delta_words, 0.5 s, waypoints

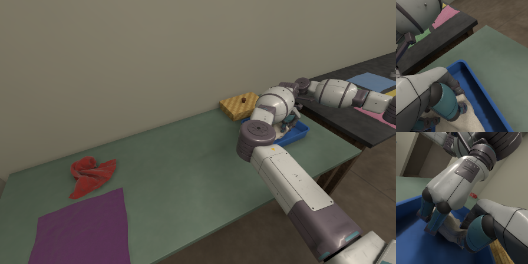R 424 721 922, -31 94 -14, -85 -34 -39, 0, tips 21 50 152, 28 69 155, 5 66 153. L 454 719 831, -31 94 -15, -85 -34 -40, 0, tips 23 -50 152, 31 -70 154, 6 -70 153. Base. Camera 773, -4 65 76, 100 5 0

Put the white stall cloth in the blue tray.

R right 9 down 13 away 5t502520492i500483493m500496498 L right 9 down 13 away 4 tipaway 0t502482493i499513495m501505498 B500500500
